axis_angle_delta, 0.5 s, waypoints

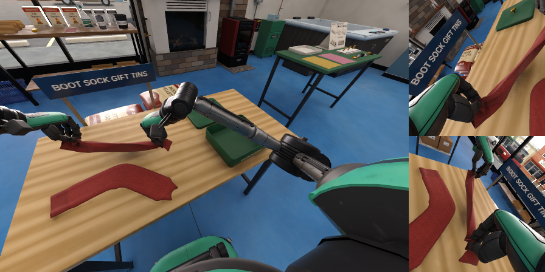R 482 -7 118, 3 3 -100, 66 75 4, 0, tips 17 34 123, 21 48 125, 5 45 125, -12 47 122, -28 49 109. L 576 255 119, 5 -1 -100, -83 56 -4, 0, tips 13 -47 120, 16 -59 126, 3 -56 125, -12 -51 122, -27 -53 109. Base. Camera 137 -31 487, 62 -28 -73, -36 -93 5

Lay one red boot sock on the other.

right position: -8.2 3.5 -5.2; rotation: -0.52 0.43 0.74 1.1; thumb: 0.2 3.0 -1.4; index: -0.2 -2.0 -1.0; middle: 0.0 -0.8 -0.5; ring: 0.0 0.0 0.0; little: 0.0 0.0 0.0
left position: -9.6 3.7 -5.2; rotation: -0.28 0.32 0.90 2.1; thumb: 0.6 -2.2 -1.2; index: 0.3 2.2 -0.9; middle: 0.1 0.8 -0.4; ring: 0.0 -0.1 0.0; little: 0.0 -0.1 0.0
base: 0.0 0.0 0.0
